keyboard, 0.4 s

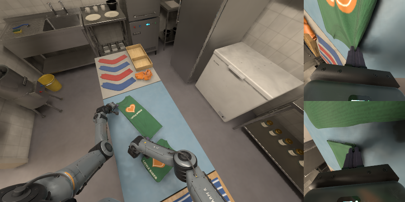R -38 892 145, 35 81 47, -58 58 -57, 5. L -346 890 456, 20 77 61, -57 59 -56, 5. Base. Head 17 60. Camera 919, 0 87 50, 100 0 0

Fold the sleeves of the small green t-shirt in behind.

R> s1 q1 z23 L> a1 r1 s1 j1 z21
